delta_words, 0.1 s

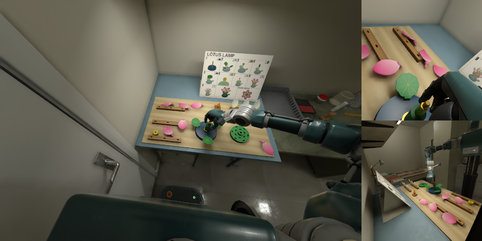R 157 593 345, -22 97 -11, -46 0 89, 22, tips 15 21 125, 16 73 126, 6 44 73, -10 39 64, -22 39 59. Base. Head 7 58. Camera 685, 0 85 53, 100 0 0

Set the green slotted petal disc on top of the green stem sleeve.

R right 12 up 13 near 1 close 1t500499500i500500500m500500501r500500501l500500500 B500500500
